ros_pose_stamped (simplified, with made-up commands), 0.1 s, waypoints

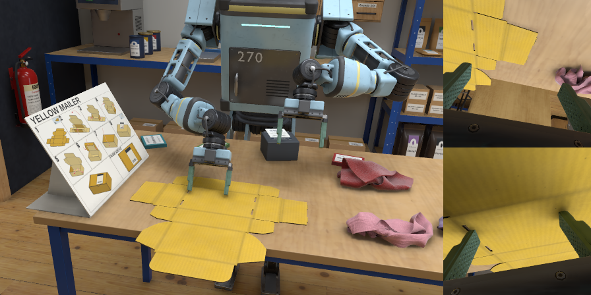R 556 -107 18, 53 0 -85, 0 100 0, 100. L 491 149 173, 49 0 -87, 0 100 -1, 110. Base. Camera 1557 99 571, -91 -15 -38, -18 98 3
right_pose: {position: {x: 0.5558, y: -0.1068, z: 0.0184}, orientation: {x: -0.001, y: 0.961, z: 0.000, w: 0.275}}
right_gripper: {position: 0.1004}
left_pose: {position: {x: 0.4912, y: 0.1494, z: 0.1729}, orientation: {x: -0.001, y: 0.967, z: -0.002, w: 0.255}}
left_gripper: {position: 0.1098}
base: {forward: 0.0000, left: 0.0000, turn_left: 0.000}

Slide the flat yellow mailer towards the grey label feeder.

right_pose: {position: {x: 0.5085, y: -0.0830, z: 0.0057}, orientation: {x: -0.008, y: 0.965, z: 0.007, w: 0.260}}
right_gripper: {position: 0.1000}
left_pose: {position: {x: 0.4919, y: 0.1500, z: 0.1733}, orientation: {x: -0.001, y: 0.967, z: -0.002, w: 0.256}}
base: {forward: -0.0006, left: -0.0002, turn_left: 0.000}
